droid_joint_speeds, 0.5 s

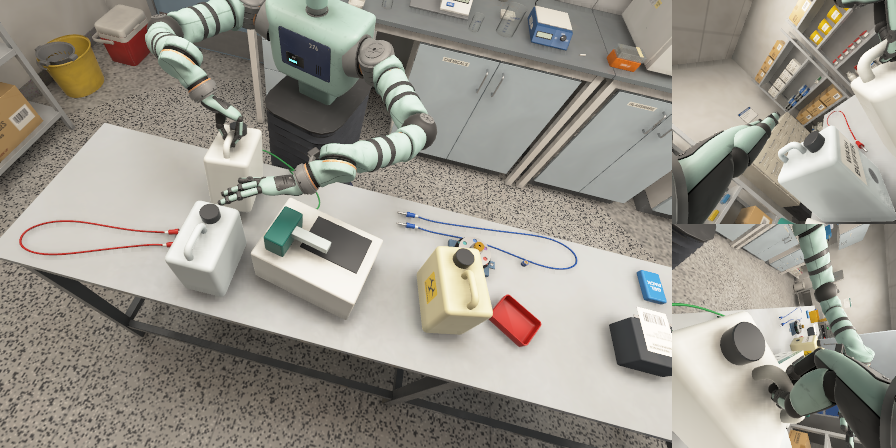R joints 96 34 -54 76 127 -79 -40, 554 61 224, 42 19 -89, -42 91 0, 0, tips 15 39 102, 21 44 106, 5 36 101. L joints 79 67 -51 76 123 -49 -10, 669 231 227, 33 -32 -89, -67 59 -46, 25, tips 47 -87 62, 23 -121 81, 4 -129 86. Torso joints 238. Base. Camera 989 527 853, -50 -18 -85, -48 87 11

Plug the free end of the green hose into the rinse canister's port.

[0.02, -0.13, 0.05, -0.08, 0.18, -0.14, -0.19, 1.00, 0.000, 0.000, 0.000, 0.000, 0.000, 0.000, 0.000, 0.000, 0.000, 0.01, 0.00, 0.00, 0.00, 0.00, 0.00, 0.01, 0.69, 0.000, 0.000, 0.000, 0.000, 0.000, 0.000, 0.000, 0.000, 0.000, -0.003, 0.000, 0.000, 0.000]
